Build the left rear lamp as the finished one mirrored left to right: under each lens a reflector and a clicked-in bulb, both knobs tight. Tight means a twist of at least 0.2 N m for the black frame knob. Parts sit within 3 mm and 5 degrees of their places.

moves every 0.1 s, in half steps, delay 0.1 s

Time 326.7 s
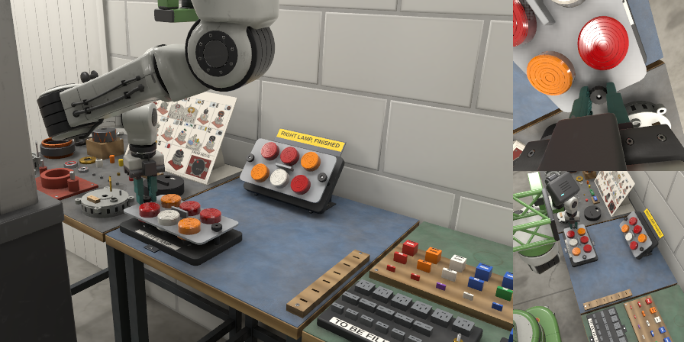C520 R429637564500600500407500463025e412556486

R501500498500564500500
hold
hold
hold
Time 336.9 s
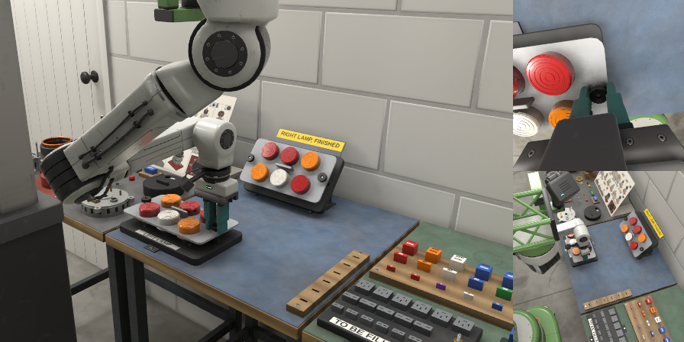C520 R479638524500600501582501443025e420580465

R501498498498516499500
R501498498497556501500
R501498498500590500500
R503498499500604500500
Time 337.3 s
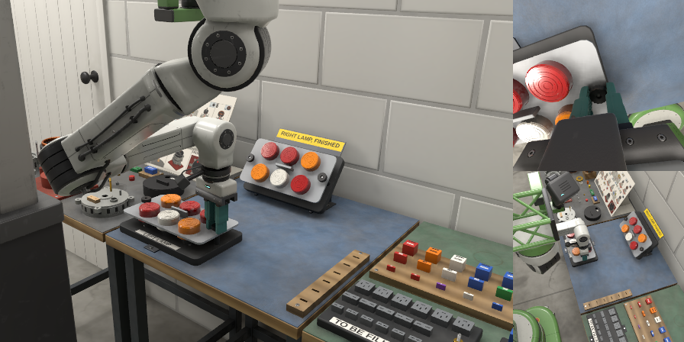C520 R479638524500600500556500417025e416574469

R503498499500606500500
R501498498500606500500
R502498497500600500500
R502498497499584502500
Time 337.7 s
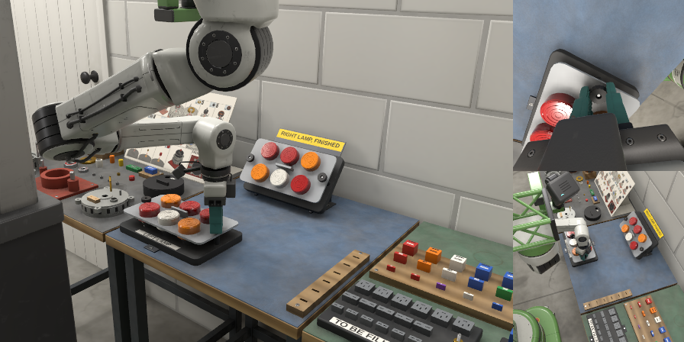C520 R479638524500600500485500401025e412561478

R502498497499562502500
R502498497500532500500
hold
hold
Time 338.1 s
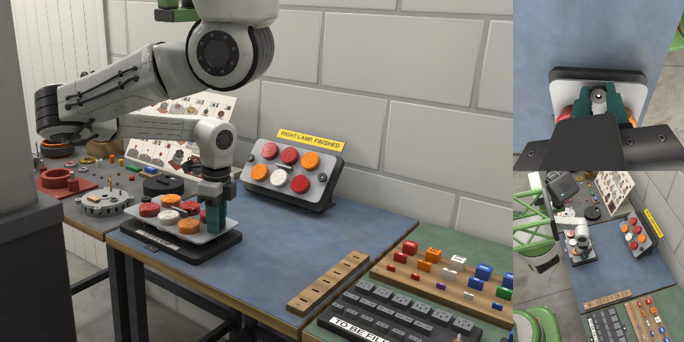C520 R479638525500600500459500409024e411557482

R500500500500500500500
hold
hold
hold
R500500500500500500511
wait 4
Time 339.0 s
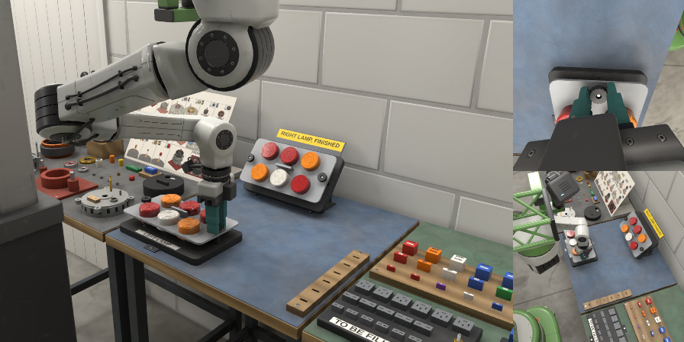C520 R479638525500600500459500409035e411557482

hold
hold
R501486498
R502468497498502499500
R506442502
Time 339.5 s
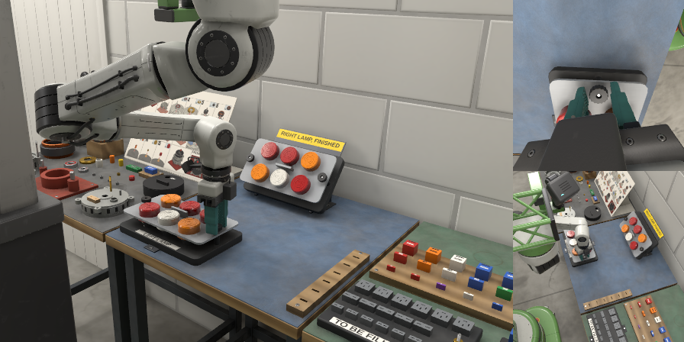C520 R479636524500600500458500409035e411555482

R511414512500500500525
R521406526
R533412541
R532432543
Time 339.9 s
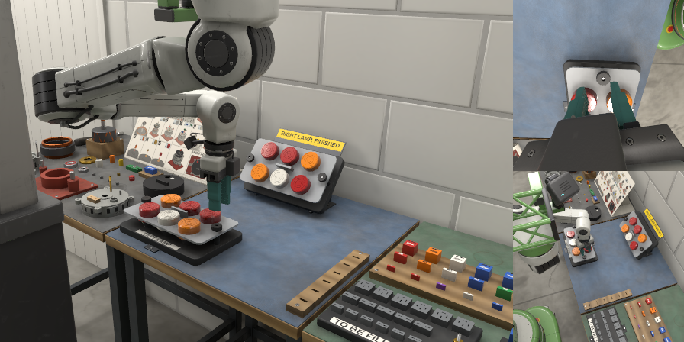C520 R482618528500600500458500409035e411547490

R525456531
R513478516
R506492506
hold
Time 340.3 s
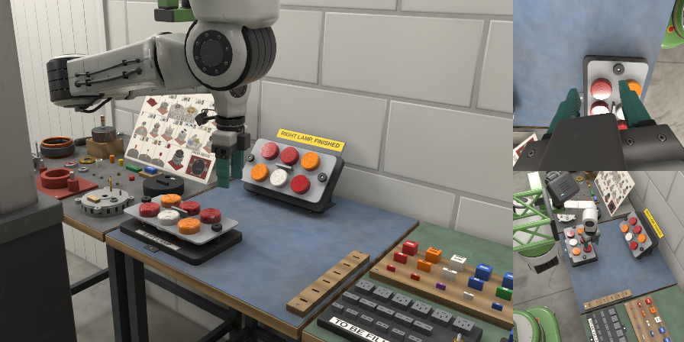C520 R487610534500600500458500409060e414544496

hold
R500500500
hold
hold
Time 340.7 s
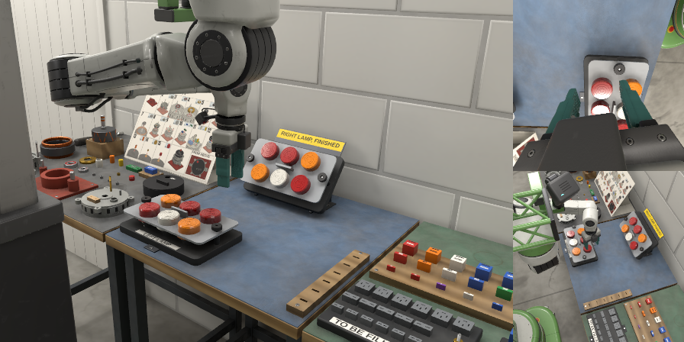C520 R487610534500600500458500409060e414544496

hold
hold
hold
hold
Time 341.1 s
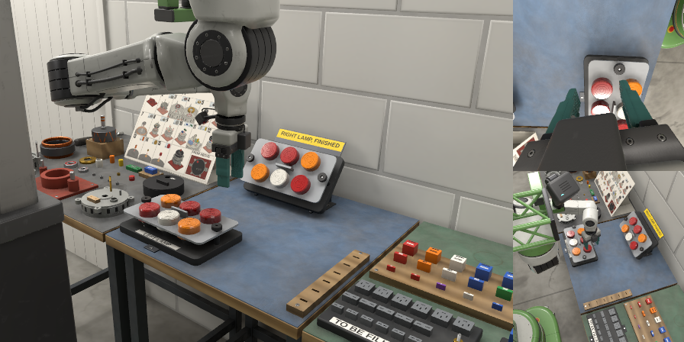C520 R487610534500600500458500409060e414544496

done
